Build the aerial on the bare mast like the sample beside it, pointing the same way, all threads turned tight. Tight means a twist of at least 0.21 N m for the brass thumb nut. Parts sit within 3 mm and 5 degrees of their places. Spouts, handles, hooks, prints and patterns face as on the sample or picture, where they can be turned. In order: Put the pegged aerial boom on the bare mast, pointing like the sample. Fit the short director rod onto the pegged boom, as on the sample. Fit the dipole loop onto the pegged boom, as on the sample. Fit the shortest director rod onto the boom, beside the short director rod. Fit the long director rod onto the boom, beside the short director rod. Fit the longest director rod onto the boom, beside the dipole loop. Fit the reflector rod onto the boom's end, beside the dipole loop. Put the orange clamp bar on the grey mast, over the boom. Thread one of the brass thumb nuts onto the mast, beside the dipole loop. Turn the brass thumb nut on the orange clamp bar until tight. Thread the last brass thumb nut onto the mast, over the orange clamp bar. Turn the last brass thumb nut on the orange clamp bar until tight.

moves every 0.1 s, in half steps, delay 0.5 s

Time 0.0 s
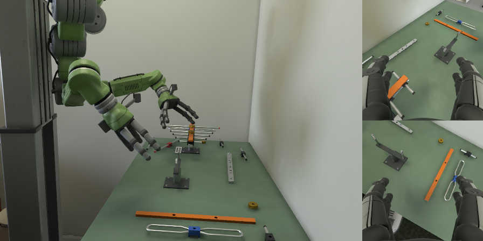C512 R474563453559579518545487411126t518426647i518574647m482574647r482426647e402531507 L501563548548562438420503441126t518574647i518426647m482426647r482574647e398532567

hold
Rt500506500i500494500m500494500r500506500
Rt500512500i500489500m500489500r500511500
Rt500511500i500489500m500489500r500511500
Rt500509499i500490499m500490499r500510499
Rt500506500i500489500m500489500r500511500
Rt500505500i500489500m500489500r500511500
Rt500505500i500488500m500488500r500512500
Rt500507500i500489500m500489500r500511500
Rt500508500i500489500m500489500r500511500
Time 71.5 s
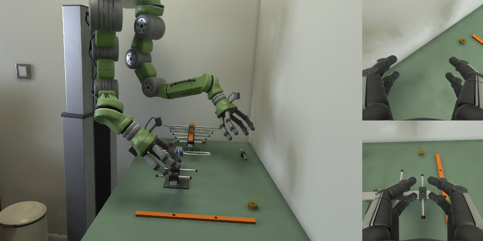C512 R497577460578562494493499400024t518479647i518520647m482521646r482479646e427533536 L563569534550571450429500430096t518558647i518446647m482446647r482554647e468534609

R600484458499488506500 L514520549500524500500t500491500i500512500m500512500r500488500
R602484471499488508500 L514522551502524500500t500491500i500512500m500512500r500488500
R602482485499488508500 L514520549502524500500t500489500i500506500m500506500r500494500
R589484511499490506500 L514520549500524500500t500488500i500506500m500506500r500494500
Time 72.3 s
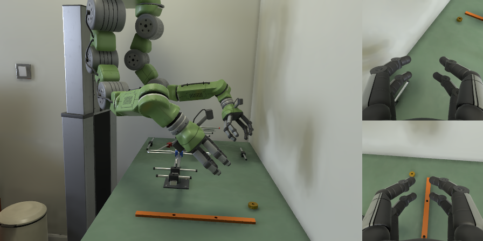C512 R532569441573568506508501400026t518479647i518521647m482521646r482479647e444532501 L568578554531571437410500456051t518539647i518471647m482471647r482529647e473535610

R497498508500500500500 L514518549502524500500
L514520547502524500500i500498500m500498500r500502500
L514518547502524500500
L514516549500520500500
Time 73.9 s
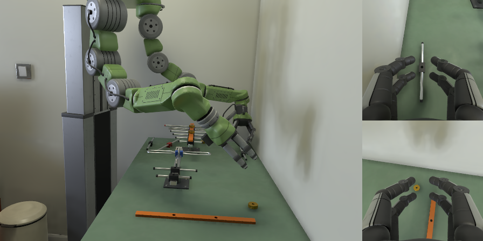C512 R548567448570571510514500401026t518479647i518521647m482521646r482479647e451529498 L578591589496572430400500505029t518523647i518478646m482478646r482522646e506527621

hold
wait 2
L499504496
L497510491
L498522486
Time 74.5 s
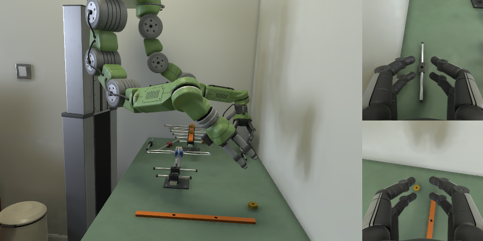C512 R548567448570571510514500401026t518479647i518521647m482521646r482479647e451529498 L578591588496572431400500505029t518523647i518478646m482478646r482522646e506527620

L499534482500502498500
L499536484
L498532489t500497500i500502500m500502500r500498500
L497522493t500495500i500505500m500505500r500495500
L498514498t500495500
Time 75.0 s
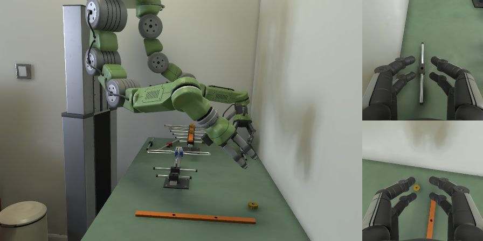C512 R548567448570571510514500401026t518479647i518521647m482521646r482479647e451529498 L578593587496572431400500505029t518523647i518478646m482478646r482522646e506527620

L496508499t500495500i500505500m500505500r500495500
Lt500495500i500505500m500505500r500495500
Lt500495500i500505500m500505500r500495500
Lt500495500i500505500m500502500r500498500
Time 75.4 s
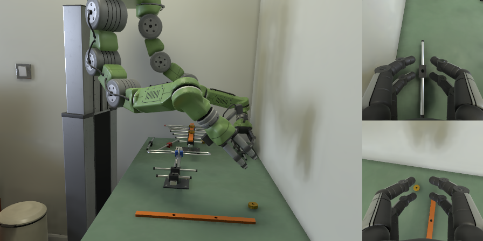C512 R548567448570571510514500401026t518479647i518521647m482521646r482479647e451529498 L578600584496572431400500506027t518521647i518478646m482478646r482522646e509528619

Lt500495500i500505500m500499500r500501500
Lt500495500i500505500
Lt500495500i500505500
Lt500495500i500505500
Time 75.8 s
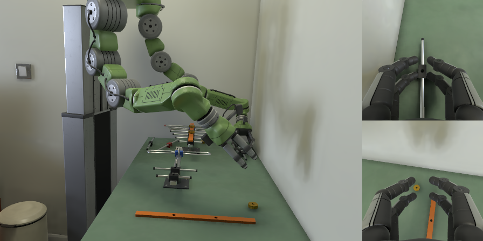C512 R548567448570571510514500401026t518479647i518521647m482521646r482479647e451529498 L578602584496572431400501506012t518514647i518485646m482484647r482516647e509528619

Lt500499500i500503500m500502500r500499500
Lt500494497i500509496m500511496r500489496
L498496502t500498500i500504500m500503500r500496500
L498490502t500498499i500504499m500503499r500497499
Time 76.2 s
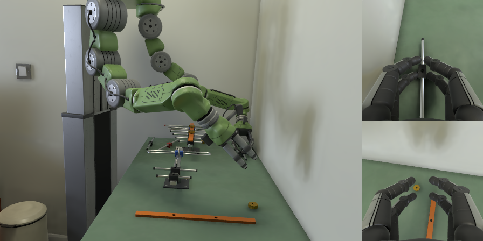C512 R548567448570571510514500401026t518479647i518521647m482521646r482479647e451529498 L578602584496572431400501506002t518508647i518490647m482483647r482517647e509528619

L498482500t500496498i500506497m500505498r500495498
L498468500t500496498i500506497
L498452502
L500434502
L498418500e488492498
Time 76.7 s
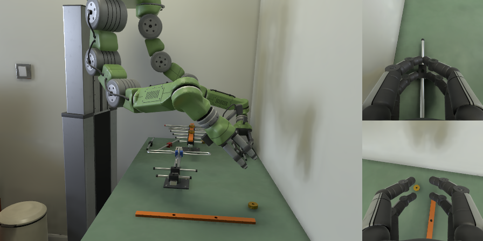C512 R548567448570571510514500401026t518479647i518521647m482521646r482479647e451529498 L578602584496572431400500506000t518506647i518493647m482485647r482515647e509528619

L498408500t500497498e490488498
Re502506498 L498408500i500505497e496480499
L498418500e502480500
L498432500i500504498
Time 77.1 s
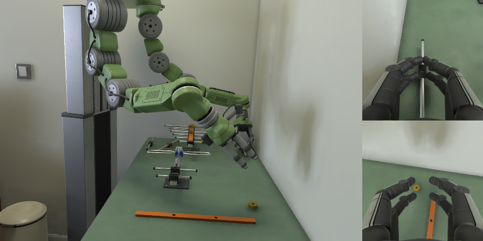C512 R548567448570571510514500401026t518479647i518521647m482521646r482479647e451529498 L578595584496572431400501506000t518506647i518493647m482485646r482515647e507528619

L500452500
L500470500t500497499
L498486500
hold
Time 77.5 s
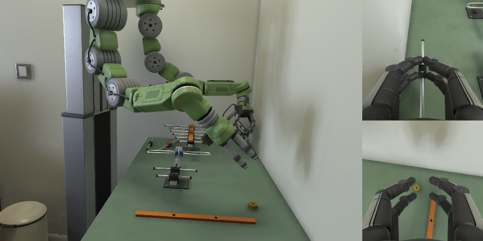C512 R548567448570570510514500401026t518479647i518521647m482521646r482479647e452529498 L578577584497572431400501506000t518506646i518494647m482485646r482515646e503525618

hold
hold
B499498501
L498498502i500504498 B498494506
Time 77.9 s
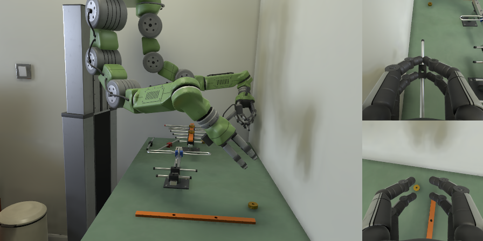C512 R548567448570571510514500401026t518479647i518521647m482521646r482479647e452530498 L578566584497572431400501506000t518506646i518493646m482485646r482515646e504522618

Lt500498498 B495487513
B492480520
B489474527
B487468533
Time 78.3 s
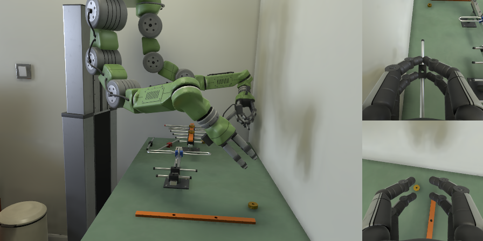C512 R548567448570571510514500401026t518479647i518521647m482521646r482479647e452530498 L578566584496572431400501506000t518506646i518493646m482485646r482515646e504522618

Lt500497499 B485461539
B484455544
B482451549
B480447554
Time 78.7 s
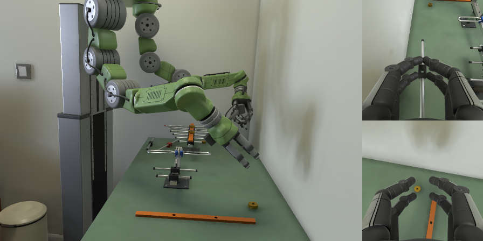C512 R550567449569571513519500402026t518479647i518521647m482521646r482479647e451530495 L574566586499572430400500501000t518506646i518494646m482485646r482515646e499522617

Lt500498499 B479443558
B479439561
B478436564
B477434567
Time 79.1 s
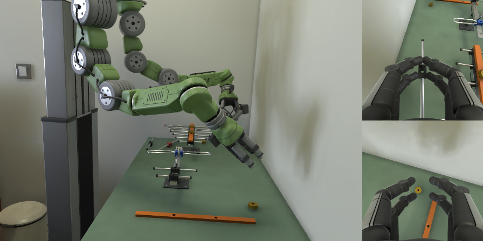C512 R552567449568571522530500405026t518479647i518521647m482521646r482479647e449530484 L559566588508572431401501489000t518506646i518494646m482485646r482515646e483522610

B476432568
B476432568
B476432569
B476432569
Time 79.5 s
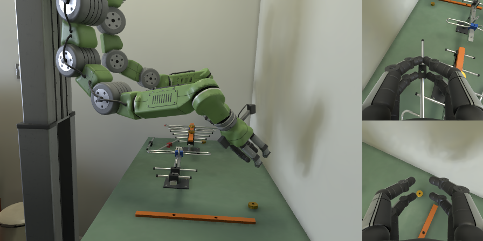C512 R557567452563571533547500412026t518479647i518521647m482521646r482479647e449530467 L539566589520572433404501472000t518507646i518494646m482485646r482515646e460522598

B477434566
B477436564
B478439561
B479442558
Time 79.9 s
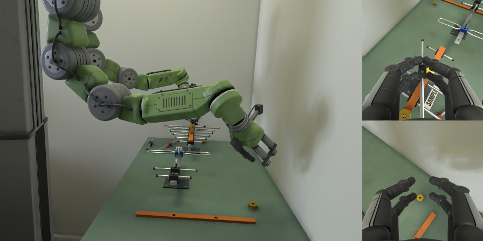C512 R561567454554571545564500423026t518479647i518521647m482521646r482479647e452530448 L516566585533572439412501453000t518507646i518494646m482485646r482515646e437522579

B481446554
B482451550
B484456545
B485461540
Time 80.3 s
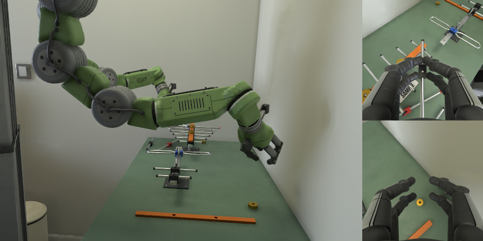C512 R565567458544571555578500437026t518479647i518521647m482521646r482479647e460530430 L494566577545572447423501436000t518507646i518494646m482485646r482515646e418522555

B487467534
B489473527
B492479521
B495486514
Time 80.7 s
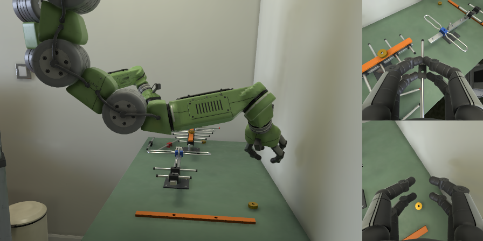C512 R568567462535570562587500451026t518479647i518521647m482521646r482479647e468530417 L479565568553572455434501425000t518507646i518494646m482485646r482515646e407522533

B497494507
R497498504
hold
hold
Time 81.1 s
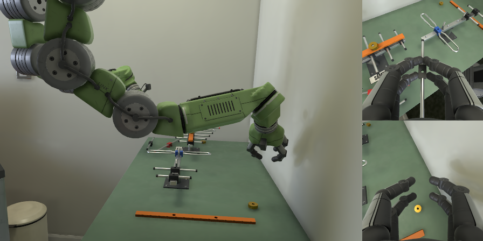C512 R569567464529570565591500459026t518479647i518521647m482521646r482479647e475530409 L470565561557572460442501419000t518507646i518494646m482485646r482515646e402522518

hold
hold
hold
hold
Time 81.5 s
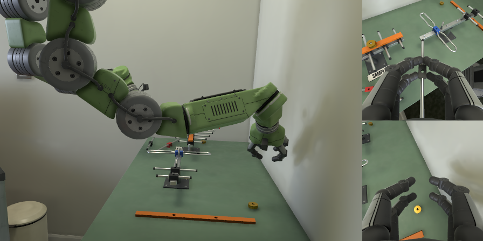C512 R569567465527571565592500461026t518479647i518521647m482521646r482479647e477530408 L469566560557572461443501418000t518507646i518494646m482485646r482515646e400522515

hold
hold
L507498497
L520498491i500503499
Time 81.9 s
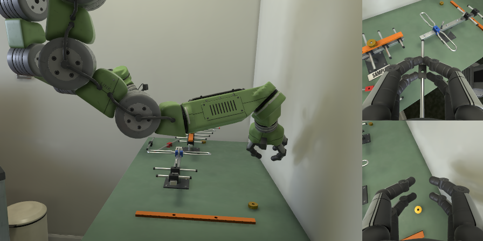C512 R569567465528571565592500461026t518479647i518521647m482521646r482479647e476530408 L468566560557572461443501418000t518507646i518494646m482485646r482515646e400522515

L537500476500496500500
L548500457500492500500
L550502433500486500500
L545502414500478498500
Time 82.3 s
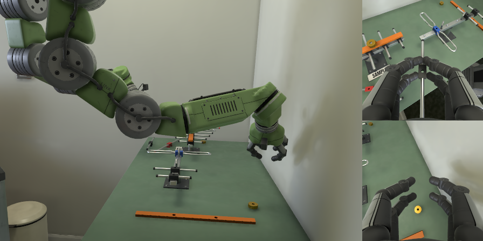C512 R569567465528571565592500461026t518479647i518521647m482521646r482479647e476530408 L469566560557572461443501418000t518507646i518494646m482485646r482515646e401522514

L532504404500474498500
L521504400500474498500
L513508399500476500500
L505512397500476500500
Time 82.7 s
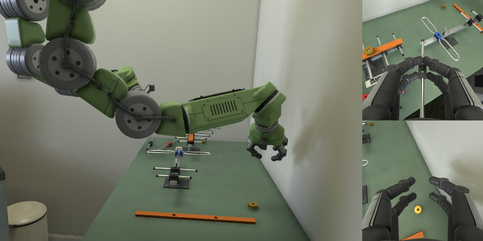C512 R569567465528571565592500461026t518479647i518521647m482521646r482479647e476530408 L479566552559572464448500414000t518507646i518493646m482485646r482515646e402525508

L499514398498474498500
L493514397498474498500
L487516398498476500500
L482516402500478500500
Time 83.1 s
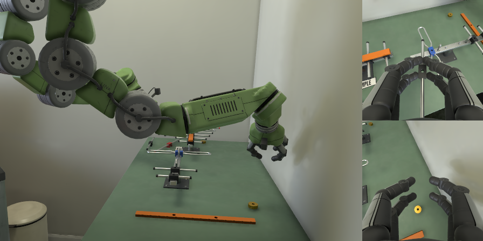C512 R569567465528570565592500461026t518479647i518521647m482521646r482479647e476530408 L484567534565572475464501407000t518507646i518493646m482485646r482515646e396530492

L480516413500484498500
L479514430498490498500
L484510451
L489506470
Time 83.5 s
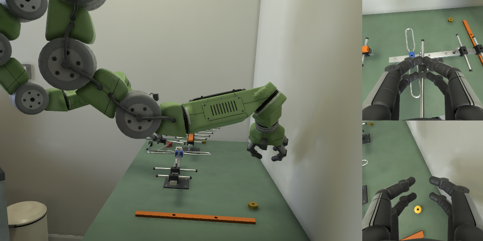C512 R569567465527571565592500461026t518479647i518521647m482521646r482479647e477530408 L484571509568572490484501401000t518507646i518493646m482485646r482515646e378533472

L494504487
L497502495500500500500e498506500
Lt500497499e500506500
hold
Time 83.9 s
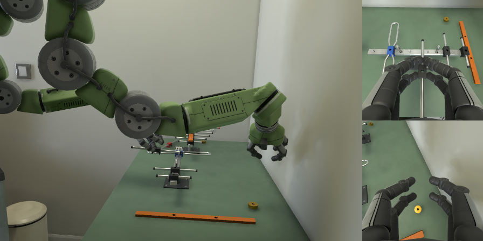C512 R569567465528570565592500461026t518479647i518521647m482521646r482479647e477530408 L481574495569572496493501400000t518507646i518493646m482485646r482515646e367532468

hold
hold
hold
L498500502
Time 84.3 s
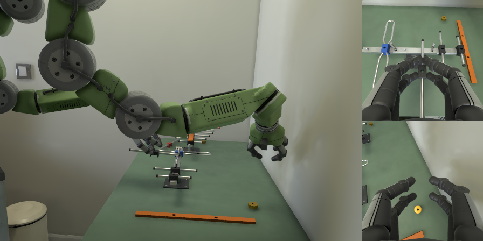C512 R569567465527571565592500461026t518479647i518521647m482521646r482479647e477530408 L480575492569572496493501400000t518507646i518493646m482485646r482515646e364532468

hold
hold
hold
L504500499
L512500498
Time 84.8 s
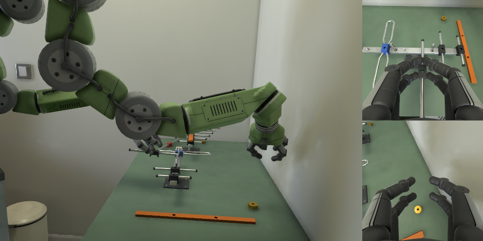C512 R569567465528571565592500461026t518479647i518521647m482521646r482479647e477530408 L480574492569572496493500400000t518506646i518493646m482485646r482515646e364532468

L527498496500500498500
L541498495501500496500
L552502495501500496500t500498499
L556504495499500496500
L550506494499500496500
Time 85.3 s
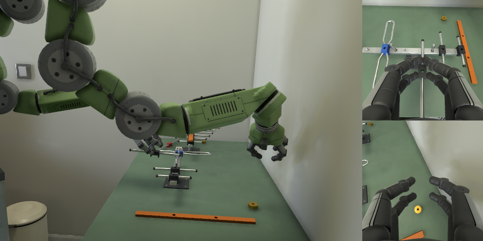C512 R569567465528570565592500461026t518479647i518521647m482521646r482479647e477530408 L481575492569572496493500400000t518506646i518493646m482485646r482515646e365532469

L541510495501500496500
L525514496
L510514500
L502516500
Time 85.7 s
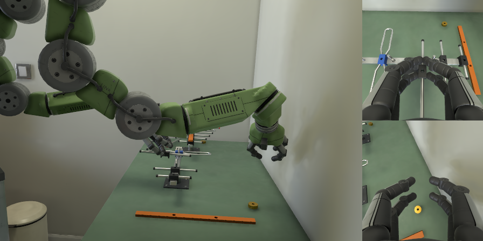C512 R569567465528571565592500461026t518479647i518521647m482521646r482479647e477530408 L491575491571571496493501400000t518506646i518493646m482485646r482515646e371534472

L498514500
L496514499
L498514500
L498512500
